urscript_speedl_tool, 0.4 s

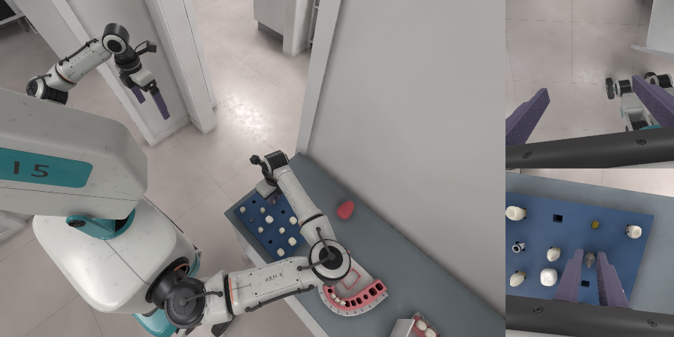R 30 876 386, -1 100 0, 76 1 65, 21. L -397 641 656, 0 100 0, 79 0 -62, 128. Base. Camera 1786, -5 86 51, 100 5 0

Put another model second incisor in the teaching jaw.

speedl(in_tool([0.000, 0.000, 0.017, 0.00, 0.00, 0.00]), a=5) # right
rq_move(213) # right
speedl(in_tool([0.000, 0.000, 0.000, 0.00, 0.00, 0.00]), a=5) # left
rq_move(0) # left
set_base([0.000, 0.000, 0.000])
